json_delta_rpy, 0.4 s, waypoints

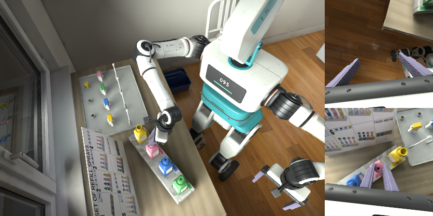R 494 -98 205, 26 -27 -93, -71 -70 1, 25. L 300 410 253, 0 0 -100, 0 -100 0, 128. Base. Camera 743 298 1168, -36 -43 -83, -75 66 -2

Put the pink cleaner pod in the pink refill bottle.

{"right": {"position": {"x": 0.0, "y": 0.0, "z": -8.9}, "rotation": {"roll": 0.1, "pitch": -0.1, "yaw": 0.1}, "grip": 0.35}, "left": {"position": {"x": -0.2, "y": 0.0, "z": 0.1}}}
